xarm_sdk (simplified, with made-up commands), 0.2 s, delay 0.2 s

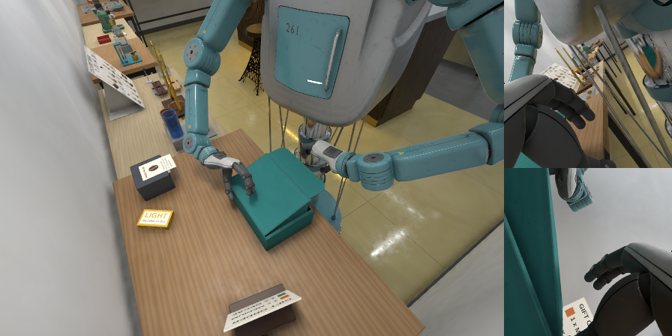R 420 31 104, 31 75 -59, -30 66 69, 80, tips 15 -1 124, 21 94 125, 4 94 126. L 180 118 106, -18 -41 -90, 1 91 -41, 53, tips 16 -13 124, 22 -81 126, 4 -81 126. Base. Camera 635 351 631, -43 -51 -74, -71 70 -7
right.set_servo_cartesian([420.2, 30.8, 103.7, 130.7, 25.2, 177.6])
right.set_gripper_position(706)
right.move_thumb(14.7, -0.6, 124.4)
right.move_index(21.5, 93.9, 125.4)
right.move_middle(3.9, 94.4, 125.6)
left.set_servo_cartesian([180.0, 117.7, 105.7, -155.2, -9.1, 175.2])
left.set_gripper_position(472)
left.move_thumb(15.6, -12.6, 124.3)
left.move_index(21.5, -80.7, 125.5)
left.move_middle(3.8, -81.2, 125.6)
base.move(0.0, 0.0, 0.0)

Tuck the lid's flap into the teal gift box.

right.set_servo_cartesian([418.6, 32.7, 103.3, 130.7, 25.3, 177.7])
right.move_thumb(14.7, 0.2, 124.0)
right.move_index(21.9, 93.4, 125.5)
right.move_middle(3.9, 94.3, 125.1)
left.set_servo_cartesian([181.4, 116.4, 106.2, -153.8, -11.2, 175.7])
left.set_gripper_position(473)
left.move_thumb(15.6, -12.2, 124.3)
left.move_index(21.5, -81.0, 125.8)
left.move_middle(3.8, -80.6, 125.6)
base.move(-0.2, -0.1, 0.0)
